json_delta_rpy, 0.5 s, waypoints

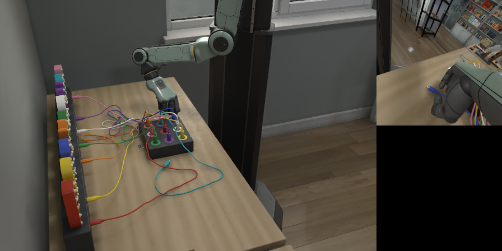R 122 -258 28, -7 1 -100, 57 82 -3, 10, tips 22 36 129, 24 77 131, 8 52 90, -14 49 79. Base. Camera 1432 187 840, -82 -22 -53, -26 97 -1

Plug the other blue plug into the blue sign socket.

{"arm": {"position": {"x": -1.7, "y": 12.9, "z": -18.3}, "rotation": {"roll": 2.7, "pitch": 0.5, "yaw": 2.4}, "thumb": {"thumb_x": -0.1, "thumb_y": 0.1, "thumb_z": 0.0}, "index": {"index_x": 0.1, "index_y": 0.3, "index_z": 0.0}, "middle": {"middle_x": 0.0, "middle_y": 0.0, "middle_z": -0.7}, "ring": {"ring_x": 0.0, "ring_y": 0.0, "ring_z": 0.1}}}
